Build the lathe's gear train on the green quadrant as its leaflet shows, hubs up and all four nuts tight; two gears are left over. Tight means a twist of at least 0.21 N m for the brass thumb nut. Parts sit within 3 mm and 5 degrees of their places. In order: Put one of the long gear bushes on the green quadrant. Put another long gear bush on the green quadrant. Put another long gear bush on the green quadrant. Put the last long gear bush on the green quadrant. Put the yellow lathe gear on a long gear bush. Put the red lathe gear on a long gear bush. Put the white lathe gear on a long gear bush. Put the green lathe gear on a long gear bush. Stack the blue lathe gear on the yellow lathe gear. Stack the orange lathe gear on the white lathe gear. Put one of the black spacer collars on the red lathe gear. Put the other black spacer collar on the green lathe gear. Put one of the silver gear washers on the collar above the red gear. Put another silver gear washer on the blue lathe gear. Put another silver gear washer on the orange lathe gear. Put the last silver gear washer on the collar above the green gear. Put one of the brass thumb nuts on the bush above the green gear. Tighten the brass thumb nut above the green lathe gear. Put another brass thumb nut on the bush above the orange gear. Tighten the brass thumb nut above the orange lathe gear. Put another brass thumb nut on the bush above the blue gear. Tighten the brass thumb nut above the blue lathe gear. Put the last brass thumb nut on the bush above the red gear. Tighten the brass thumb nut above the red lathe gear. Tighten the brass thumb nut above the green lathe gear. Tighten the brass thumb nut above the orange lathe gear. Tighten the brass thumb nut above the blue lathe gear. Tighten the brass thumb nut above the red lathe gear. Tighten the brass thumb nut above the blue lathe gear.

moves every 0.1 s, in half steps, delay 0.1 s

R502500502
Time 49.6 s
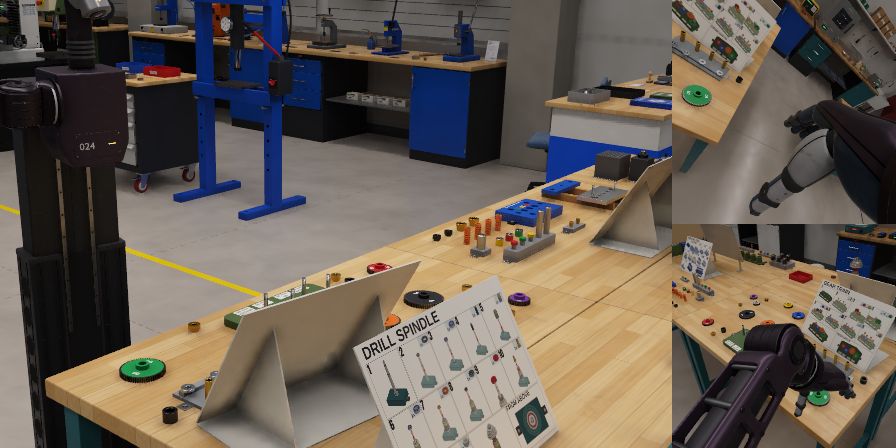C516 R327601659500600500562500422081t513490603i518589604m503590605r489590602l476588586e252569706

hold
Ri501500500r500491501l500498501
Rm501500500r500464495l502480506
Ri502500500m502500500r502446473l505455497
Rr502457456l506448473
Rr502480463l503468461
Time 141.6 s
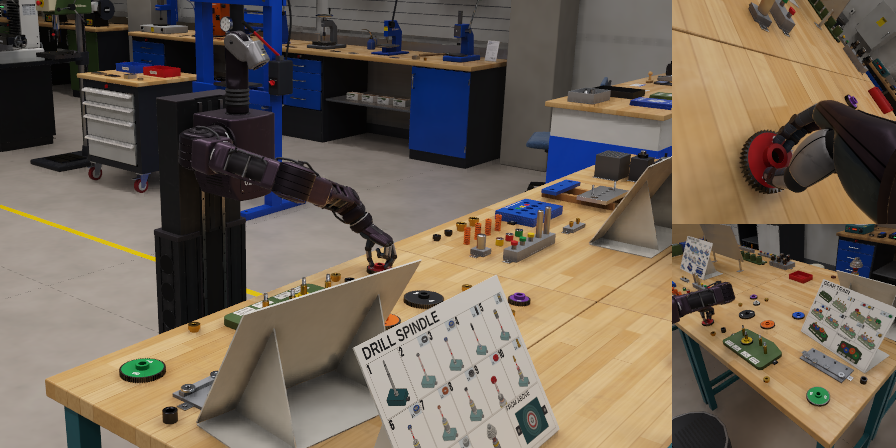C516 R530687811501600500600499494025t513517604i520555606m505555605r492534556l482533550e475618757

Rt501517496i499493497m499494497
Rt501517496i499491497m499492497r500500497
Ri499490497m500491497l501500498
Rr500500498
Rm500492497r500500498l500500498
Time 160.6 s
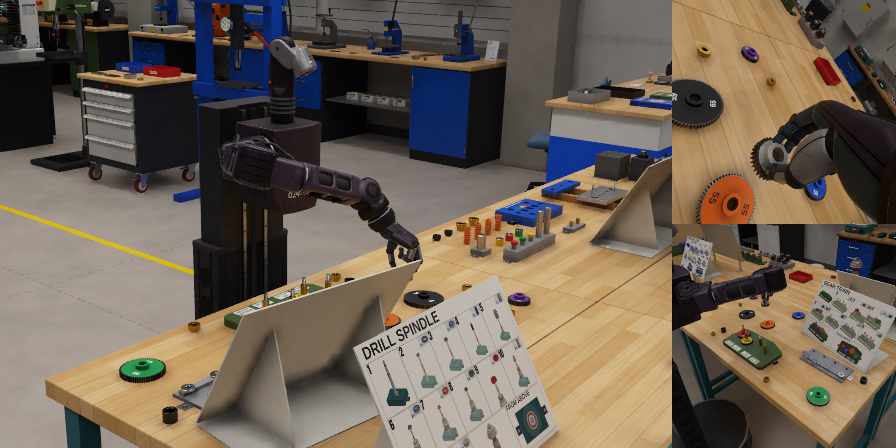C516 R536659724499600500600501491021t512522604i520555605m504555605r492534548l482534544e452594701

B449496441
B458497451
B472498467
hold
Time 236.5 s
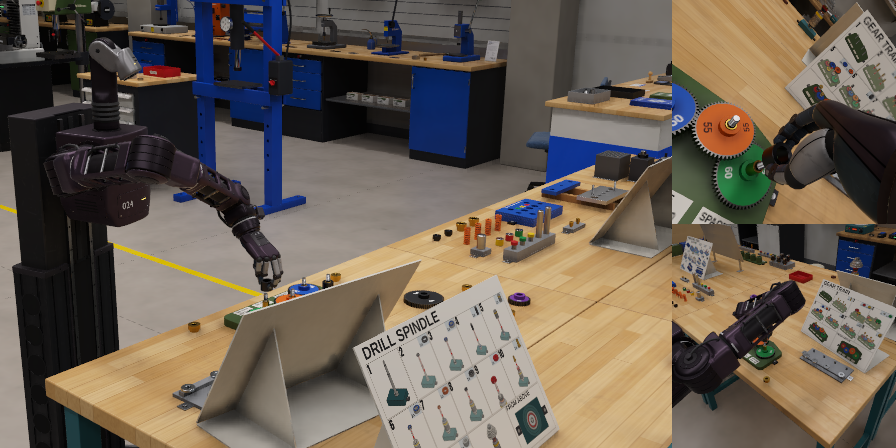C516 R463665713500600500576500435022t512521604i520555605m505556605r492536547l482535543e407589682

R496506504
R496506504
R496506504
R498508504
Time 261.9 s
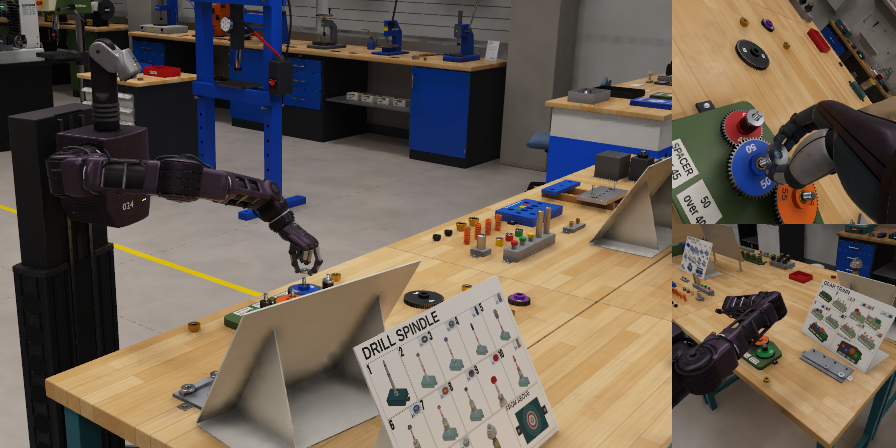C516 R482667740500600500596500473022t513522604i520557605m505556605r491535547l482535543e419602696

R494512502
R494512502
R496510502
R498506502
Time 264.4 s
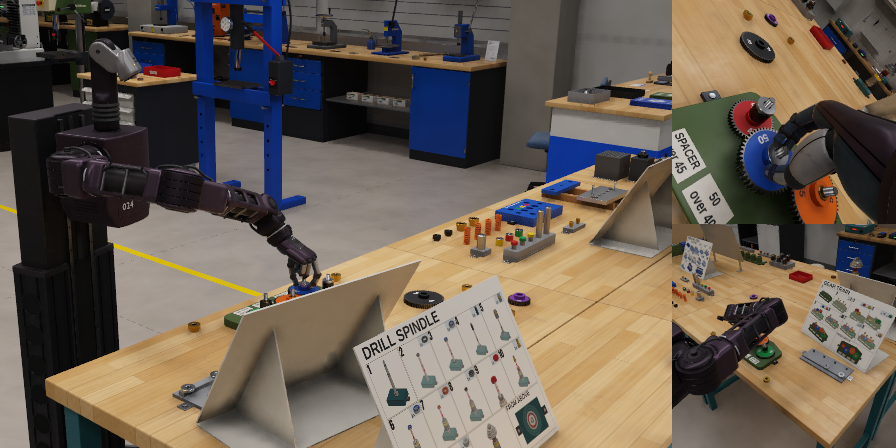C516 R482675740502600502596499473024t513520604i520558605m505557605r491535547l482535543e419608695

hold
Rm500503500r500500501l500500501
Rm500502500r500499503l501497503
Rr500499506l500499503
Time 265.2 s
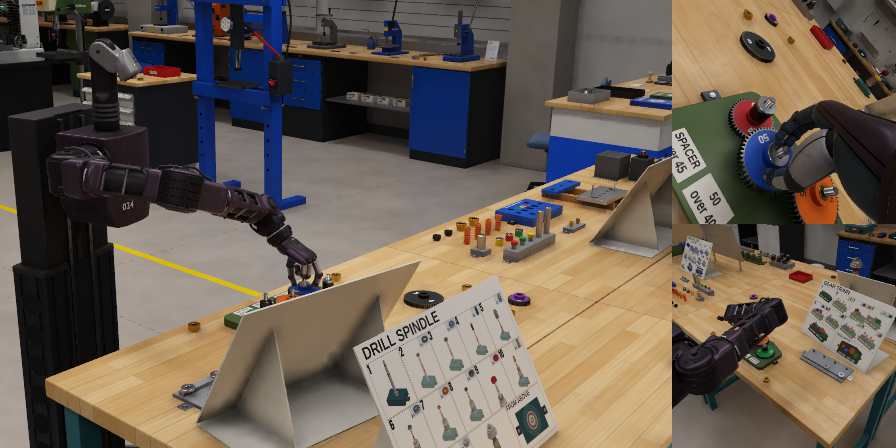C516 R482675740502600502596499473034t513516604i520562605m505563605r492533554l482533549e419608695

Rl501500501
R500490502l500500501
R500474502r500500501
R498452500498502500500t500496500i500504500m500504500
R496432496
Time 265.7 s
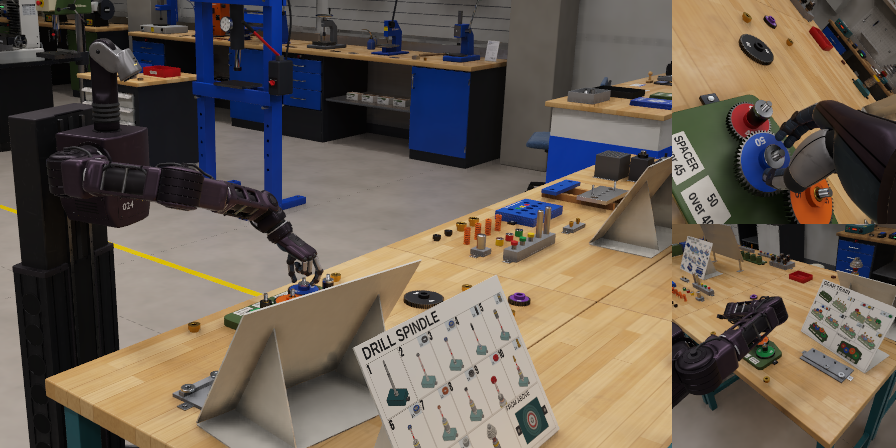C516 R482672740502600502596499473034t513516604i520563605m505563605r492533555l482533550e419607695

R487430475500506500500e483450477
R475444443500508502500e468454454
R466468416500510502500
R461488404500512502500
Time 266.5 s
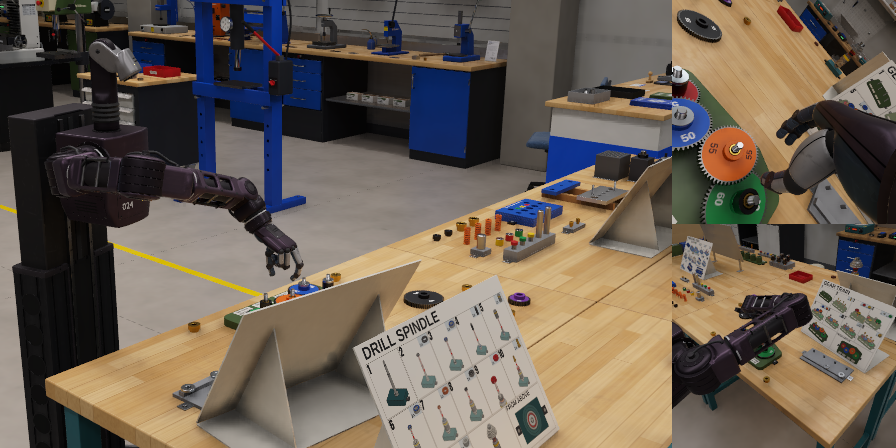C516 R471660711502600501592499461042t513512604i520566605m505567605r492533555l482533550e403596675

R461508404500510502500
R461508402498512500500
R461508402498512500500e434504459
R461508402500512502500e436502465
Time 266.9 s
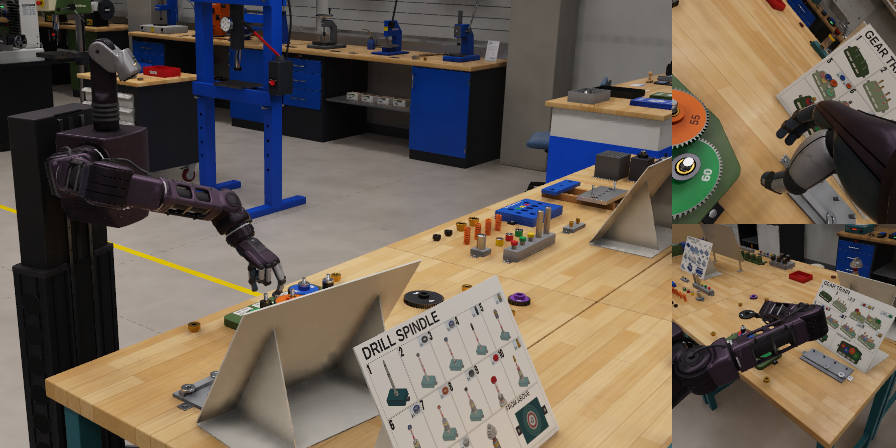C516 R462662691501600500589499453042t513512604i520566605m505567605r492533555l482533550e390598664

R461508404500512502500e435502469
R461508402498512500500
R461508402498512500500
R459508402498512502500
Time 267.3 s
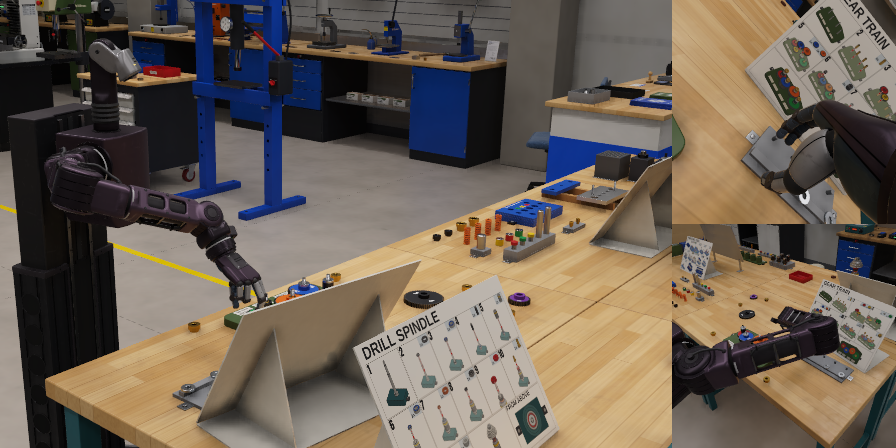C516 R454664670501600500584499446042t513512604i520566605m505567605r492533555l482533550e376598658

R459514404500512502500
R463522406500510500500
R468536416498510500500
R475550437498510500500
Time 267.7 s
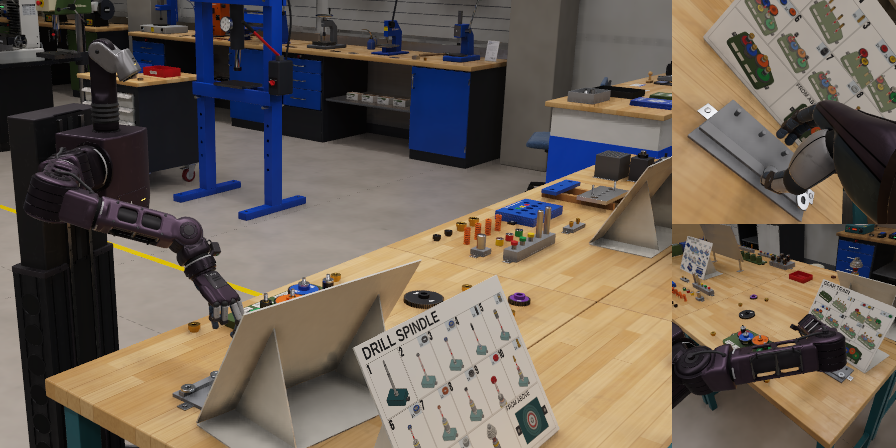C516 R446668650500600500580500440042t513512604i520566605m505567605r492533555l482533550e365602654

R484554463498508500500
R493546484498506500500
R498530498
R500514502
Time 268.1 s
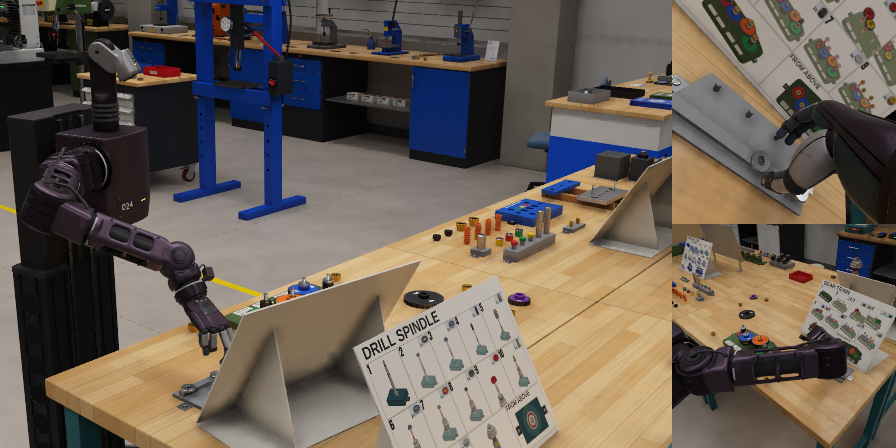C516 R443678643500600499577500436042t513512604i520566605m505567605r492533555l482533550e363606653

R500502502500500500500
hold
hold
R500516502t500503500i500497500m500496500e510498502
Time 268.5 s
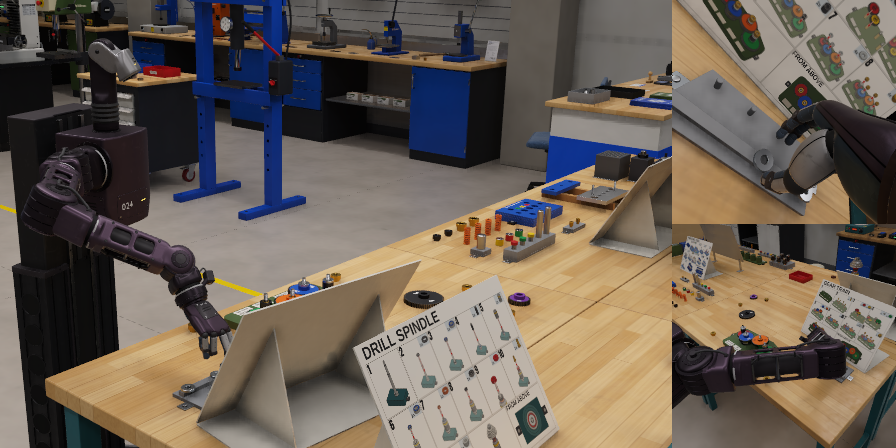C516 R444679643500600500577500436042t513512604i520566605m505567605r492533555l482533550e364607653

R502532502t500506500i499498500m500498500e512508501
R504532502t500503500i500497500m500497500
R502524504t500505500i500498500
R500516502t500499500i500499500
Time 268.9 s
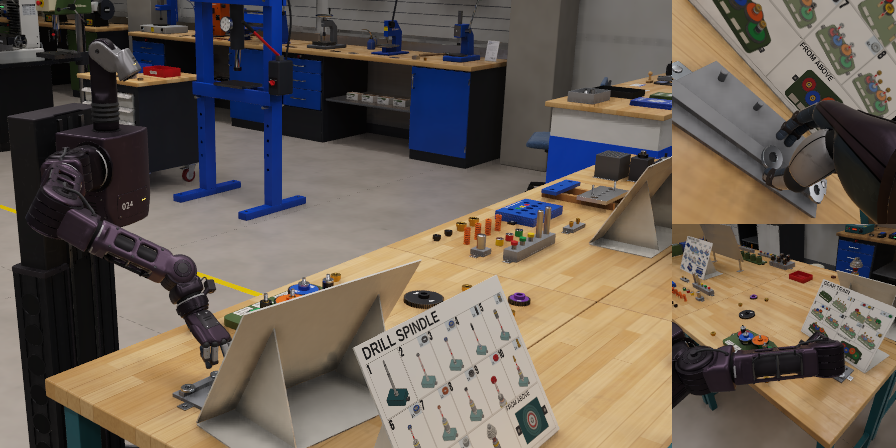C516 R444685643500600500577500436035t513516604i520564605m505564605r492533555l482533550e366609654

R498512502
hold
hold
hold
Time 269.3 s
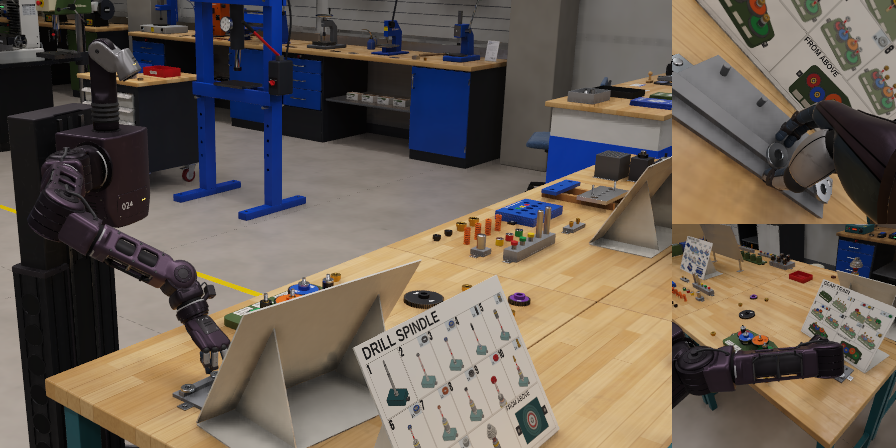C516 R444687643500600500577500436035t513515604i520563605m505563605r492533555l482533550e366610654

Rt500505500i500495500m500495500
hold
Ri500495500m500495500
Rt500504500i500495500m500495500
Rt500504500i500495500m500495500
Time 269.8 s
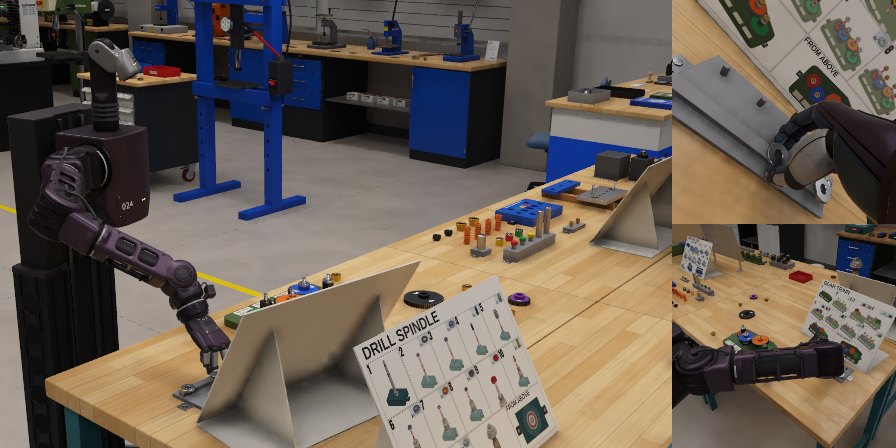C516 R444687643500600500577500436026t513520604i520558605m505558605r492533555l482533550e366610654

Rt500499500i500497500m500498500
Rt500505499m500499499
Rt501510498i499497499m500497499r500500498l501500498
Rt501511498m500497499
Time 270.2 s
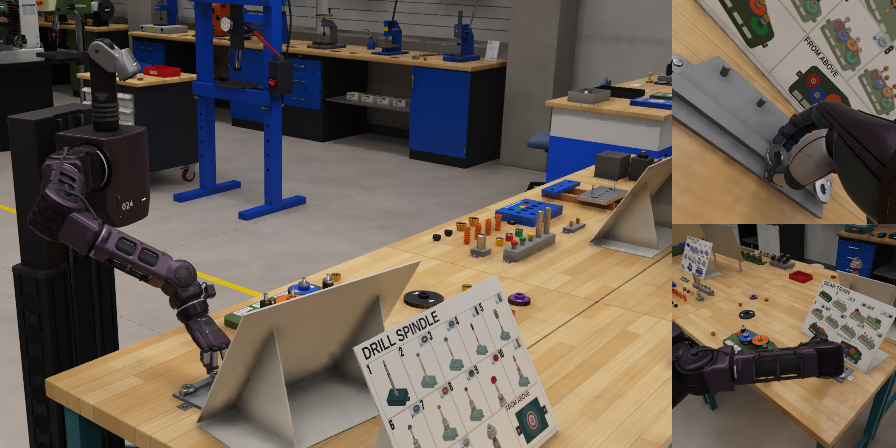C516 R444687643500600500577500436024t513520605i520556606m505556605r492533555l482533550e366610654

Rt501511498i499495499m500495499r500500497
Rl501500498
Rt501509498r500500498
Rr500500498l500500498
hold
R500490504r500500498l500500498
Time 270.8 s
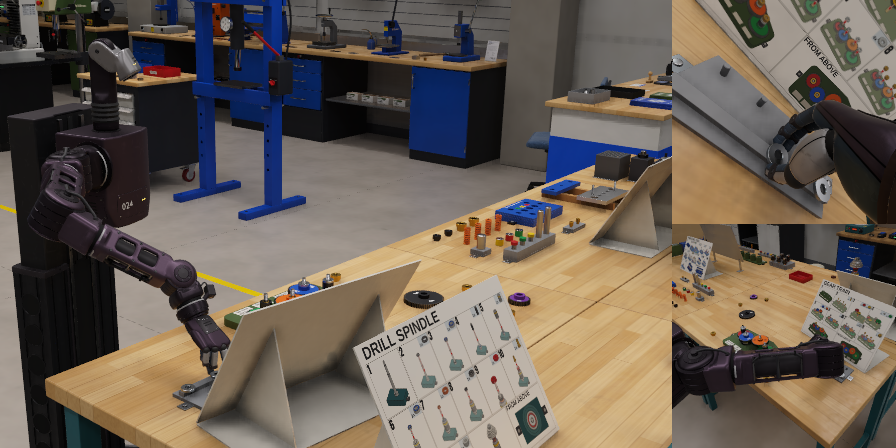C516 R444687643500600500577500436022t513521605i520556606m506556606r492533551l483533546e366610654

R500480504
R500466504500498500500r500500498l500501498
R502454506502496500500
R507434518500492500500
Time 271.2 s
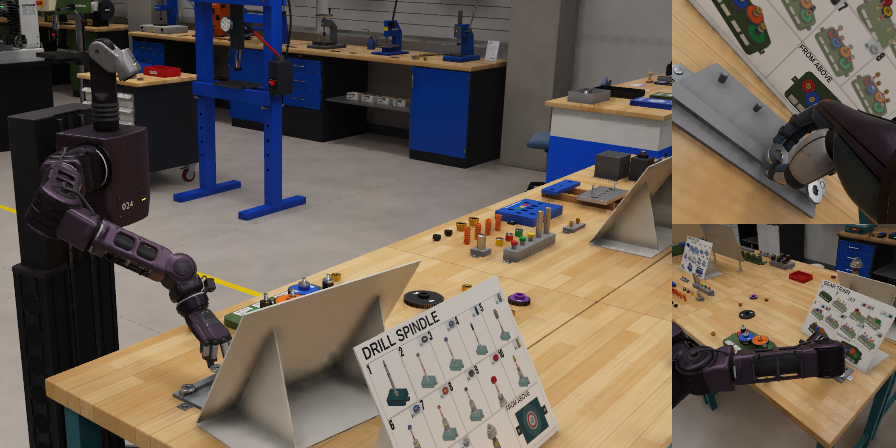C516 R444682643500600500577500437022t513521605i520556606m506556606r492533549l482533544e365609654

R512422537500490500500r500501499l500501499
R523428563500488500500
R534446586500486500500e530468509
R541468602500486500500
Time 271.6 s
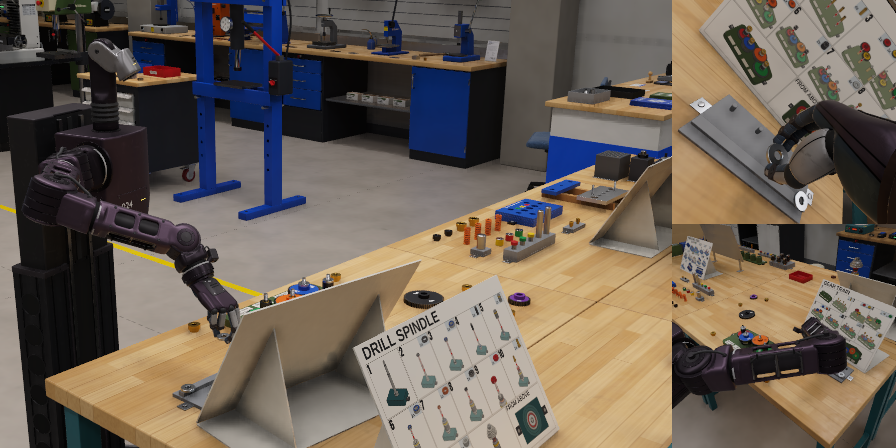C516 R447668652500600500582500442022t513521605i520556606m506556606r492534548l482534543e364603654

R543482608500486500500r500501499l500501500
R543490608500486500500
R543490608500484500500
R543490608502484500500
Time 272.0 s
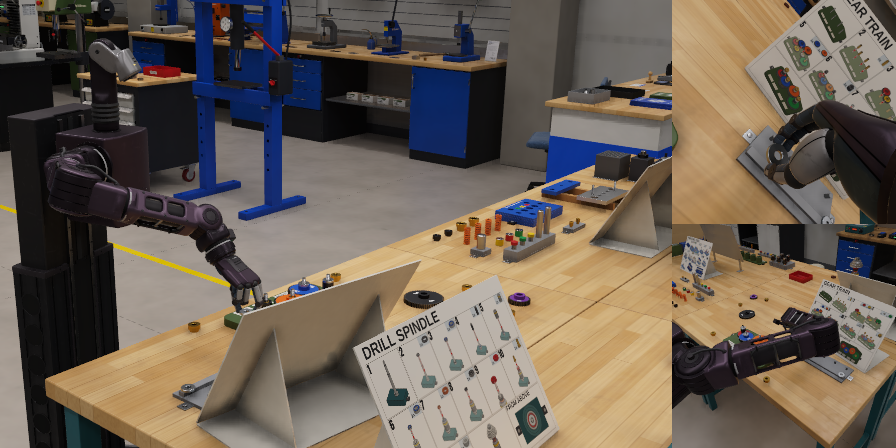C516 R457664673500600500587500451022t513521605i520556606m506556606r492535547l482535543e375599657

R543490610502486500500t500509498m499495498r499501499e574488540
R543492608500486500500
R543490608500486500500
R543490608500486500500
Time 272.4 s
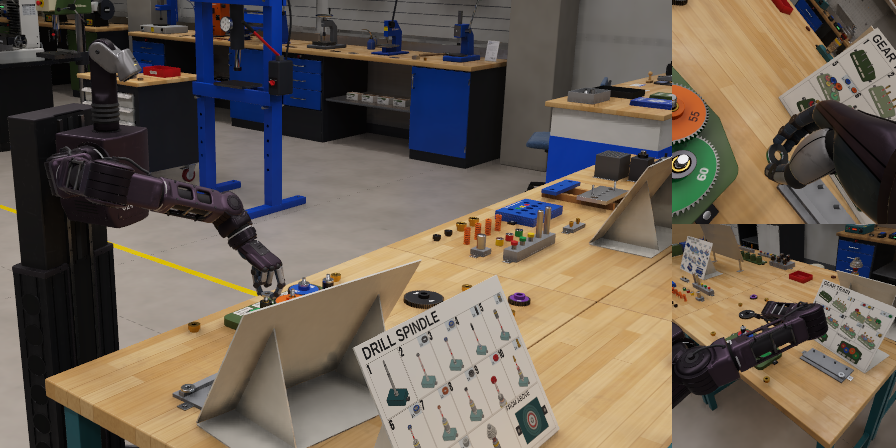C516 R466663695500600500592500460022t513521605i520556606m505556605r491536547l482535543e390597665

R541494608500486500500
R537502600500486500500
R532510586500488498500
R521522559500492498500
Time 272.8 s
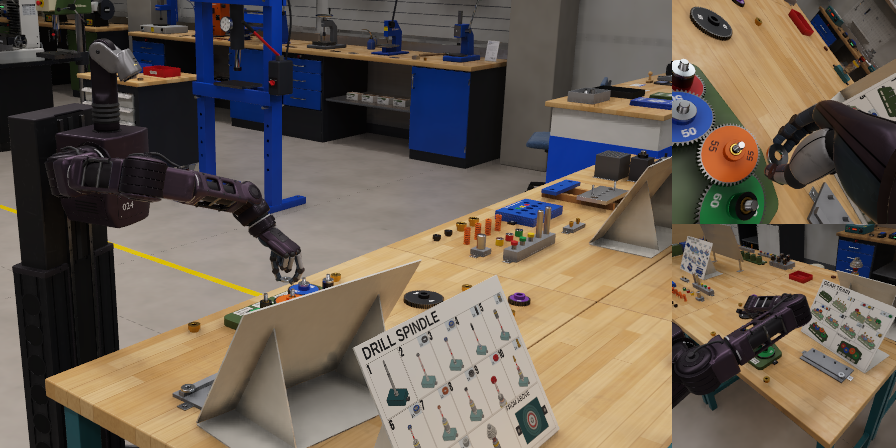C516 R474663716499600500595501470022t513521605i520556606m505556605r491536547l481535543e404597676

R510528533500494500500
R503520512
hold
R498498502500500498500
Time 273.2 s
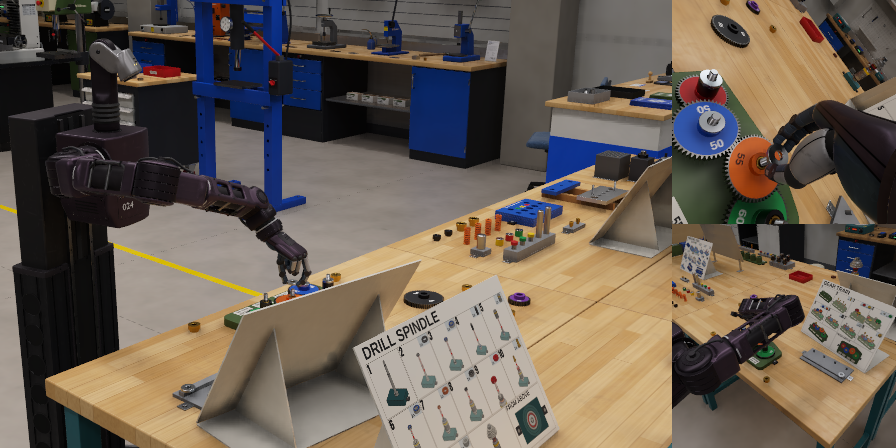C516 R477667722499600500596501473022t513521605i520556606m505556605r491536547l481535543e409601681

hold
hold
R500504502
R500508502500500498500
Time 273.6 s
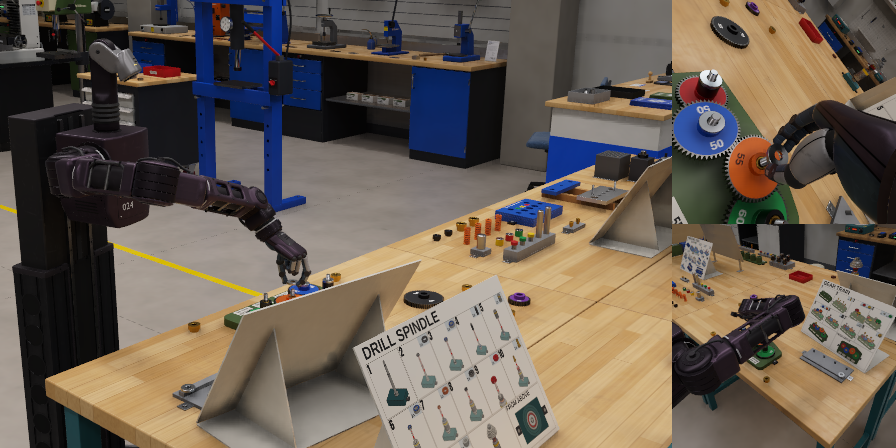C516 R477667722500600500596500473022t513521605i520556606m505556605r491536547l481535543e409601681

R498510502
R498510504500500498500
R498508504
R500508504
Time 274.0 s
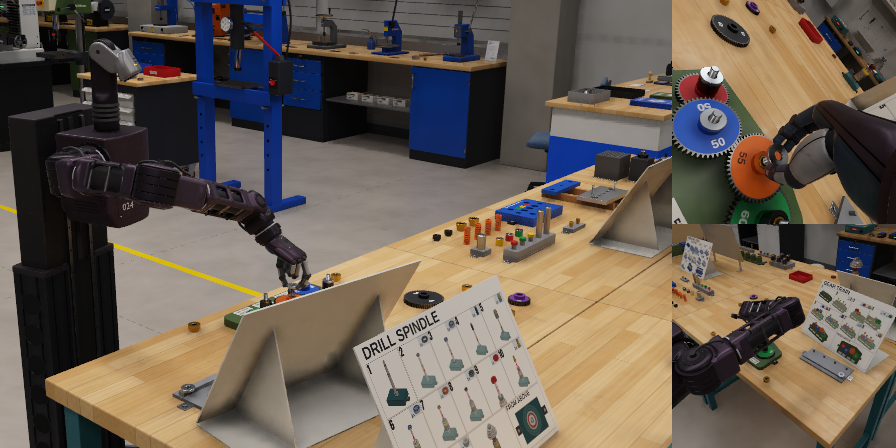C516 R477669722501600500596499473022t513521605i520556606m505556605r491536547l481535543e409602681

R500506502
R498506502
hold
hold
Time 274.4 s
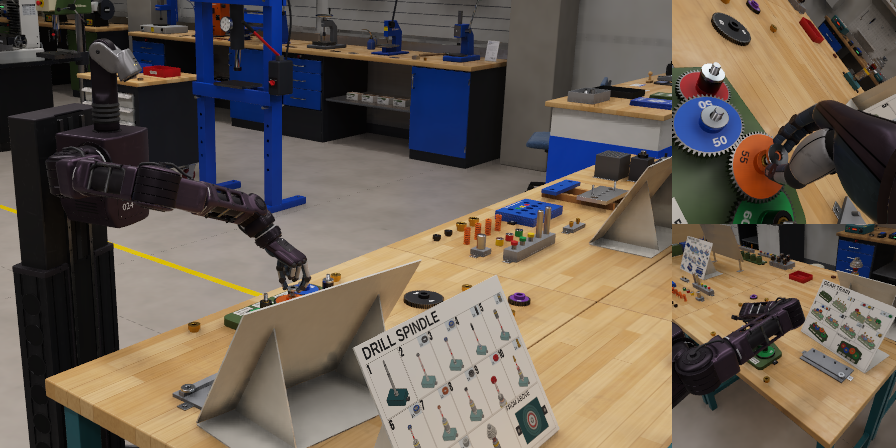C516 R476671722501600500596499473022t513521605i520556606m505556605r491536547l481535543e409603681

hold
R500500504
R500504504
R500508504
R500510502
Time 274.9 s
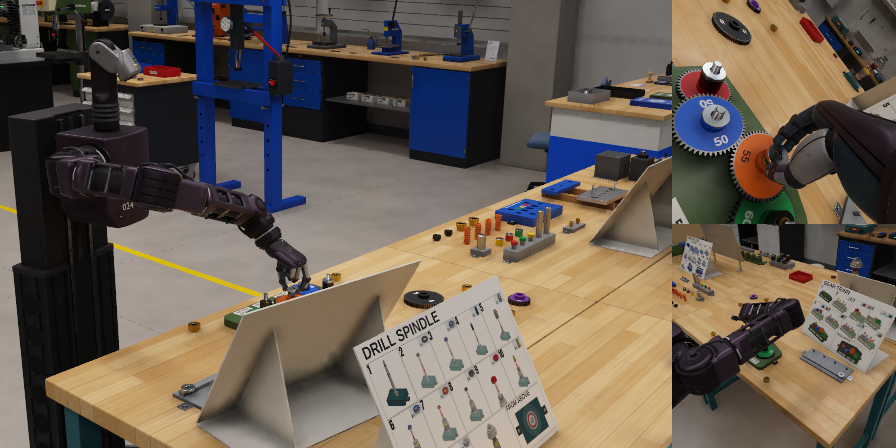C516 R477671722501600500596499473022t513521605i520556606m505556605r491536547l481535543e410604681

R498512502
R498510502
R498510504
R500510504t499509497i499495498m501495498
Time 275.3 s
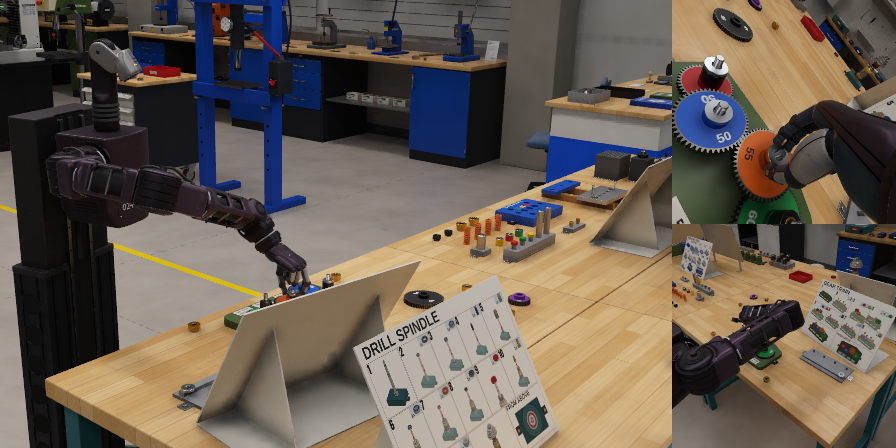C516 R477674722501600500596499473022t513521605i520556606m505556605r491536547l481535543e410605681

R500508502
hold
R498500502
hold
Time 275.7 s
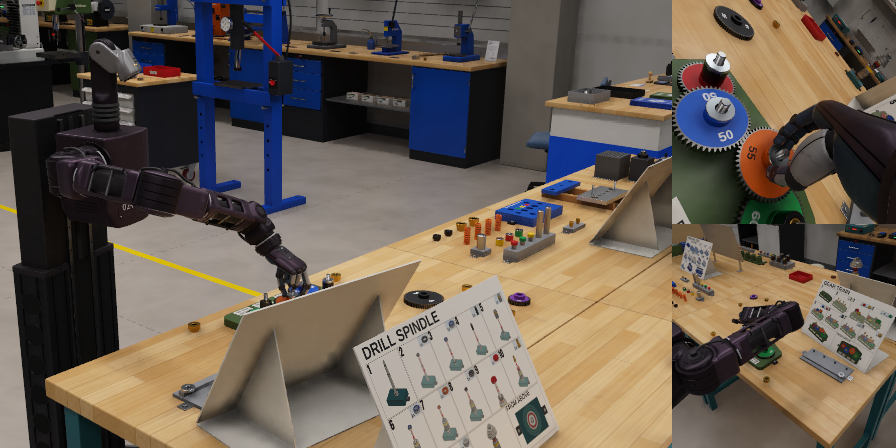C516 R477675722501600500596499473022t511520604i520555605m506555605r491536547l481535543e410606681

Rt502510499m500496499
Rt501507499i500497499m500497499
Rt500503500i500499500m500499500
Rt500499500i500501500m500501500
Rt500497500i500503500m500503500
Rt500495500i500505500m500505500
hold
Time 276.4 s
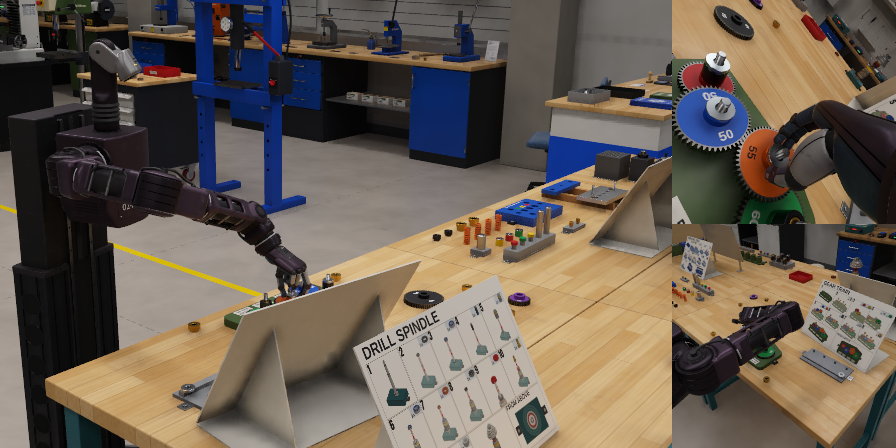C516 R476675722501600500596499473027t511518604i520557605m506558605r491536547l481535543e410606681

Rt500498500i500504500m500504500r500499502l500500501
Rt501500500i500503500r500498505l501498504
Rr500499504l500499503
Rt501500500r501498503l501498504
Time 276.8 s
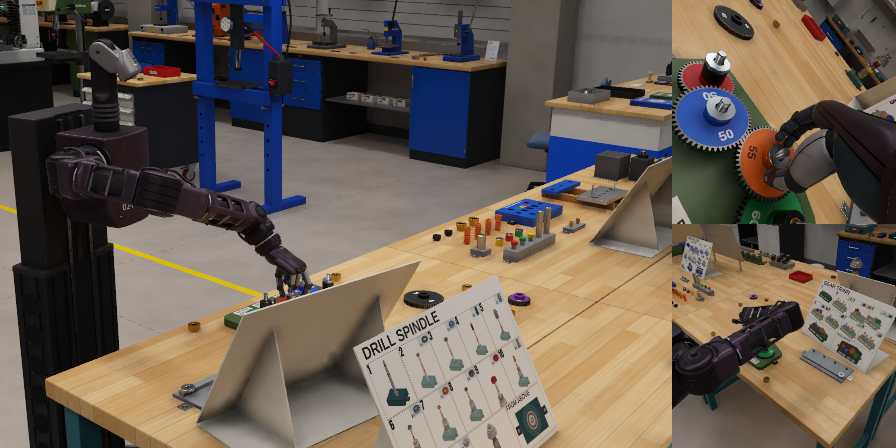C516 R477675722501600500596499473034t512516604i520562605m506563605r491534551l482534546e410606681

Rr500500504l500499503
hold
Rm499500500r500501503
Rl501500501
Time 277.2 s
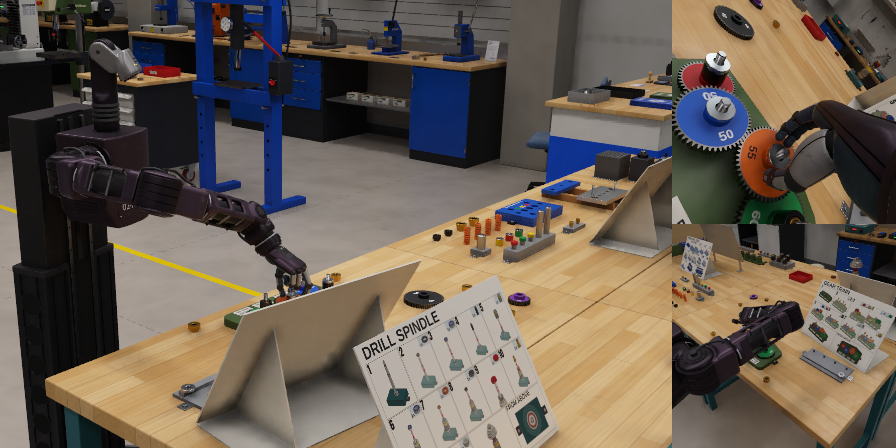C516 R477675722501600500596499473034t512516604i520563605m505563605r492534555l482533549e410606681

Rr500500501
hold
R500490502
R500474502
R498452500t501496500i500504500m500504500e496466498
R494432498500502500500e490448496
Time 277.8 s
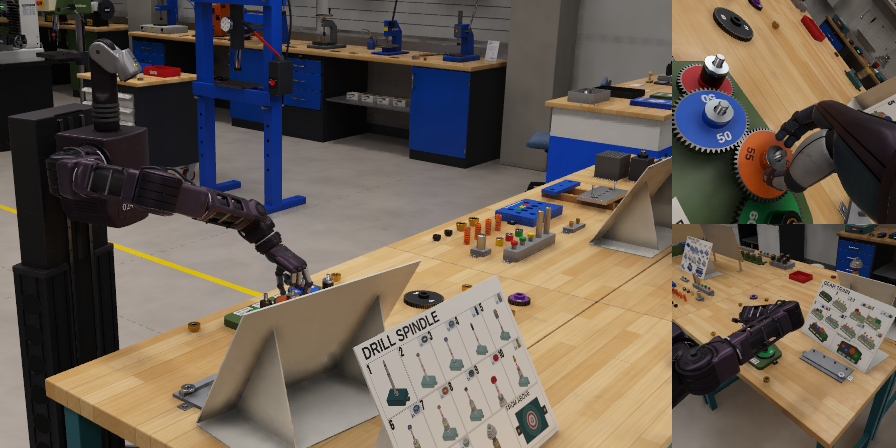C516 R477673722501600500596499473034t512516604i520563605m505563605r492534555l482533550e410605681

R485430477500506500500e477452481
R471444447500510500500
R460468420500510500500
R454490408500510500500
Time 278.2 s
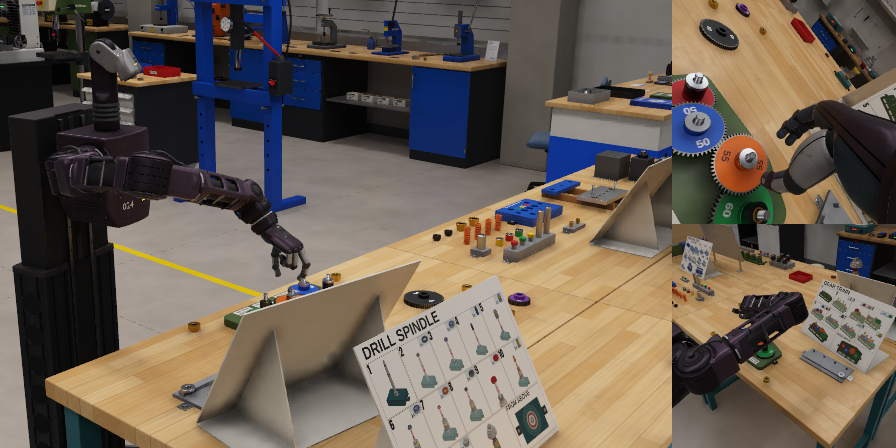C516 R474661716502600500595499469042t513512604i520566605m505567605r492534555l482533550e405596677

R455502406500512502500
R455506406500512502500
R455508406498512502500
R453510406498512500500e430504461
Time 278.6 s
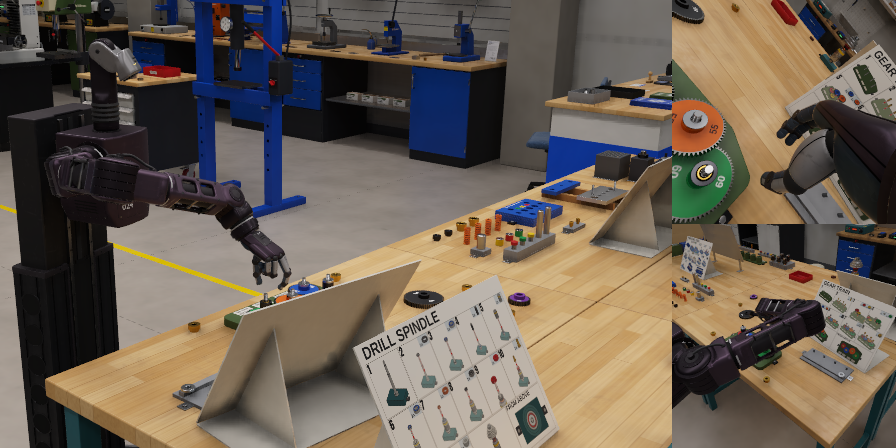C516 R463660694501600500592499461042t513512604i520567605m505567605r492534555l482533550e387597663

R453510406500512500500
R455508406500510500500
R455508406500512502500
R455508406498512502500
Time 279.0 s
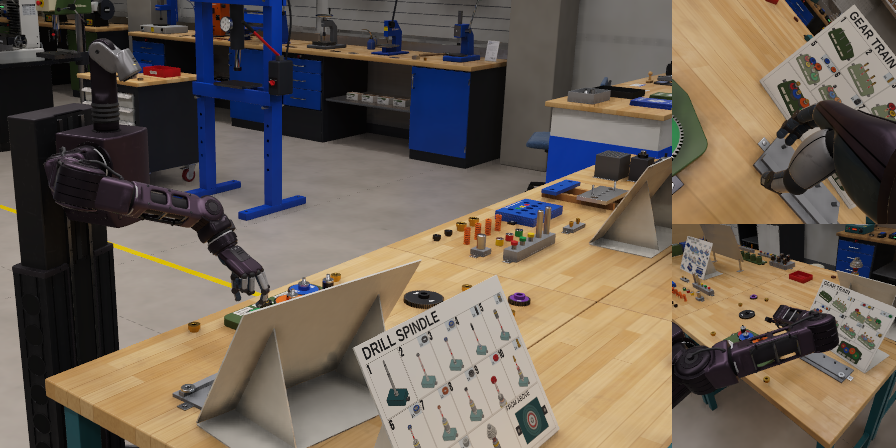C516 R455662677501600500589499455042t513512604i520567605m505567605r492534555l482533550e376598658

R455508406498512500500
R455508406500512500500
R453508406500512500500
R455508406500510500500e450504494
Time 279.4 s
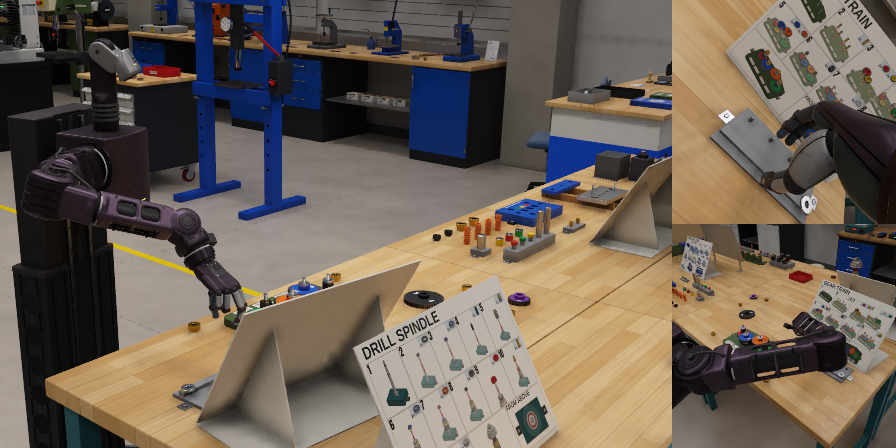C516 R446664657501600500585499447042t513512604i520567605m505567605r492534555l482533550e362601654

R455514406498512500500e456504496
R456522408498512500500e464514496
R462538420500512502500
R471550441500510502500
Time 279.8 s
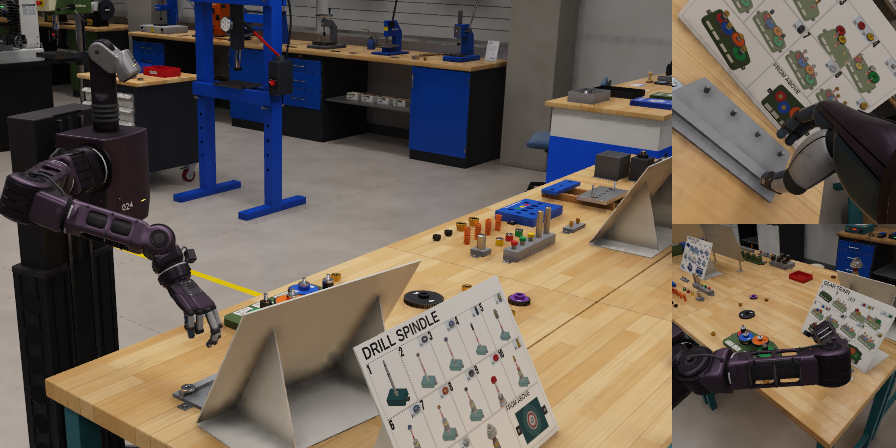C516 R436667637501600500580499441042t513512604i520567605m505567605r492534555l482533550e352603652

R482554465498508500500e498528498
R491546486e502528498
R498530498500502500500
R500512502
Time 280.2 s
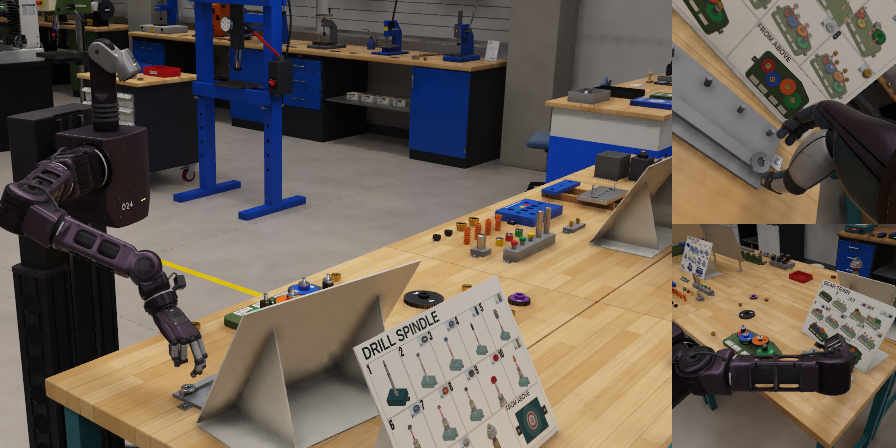C516 R432678628500600500577500436042t513512604i520567605m505567605r492534555l482533550e352608652

hold
hold
hold
R502516502t500502500i500499500m500499500
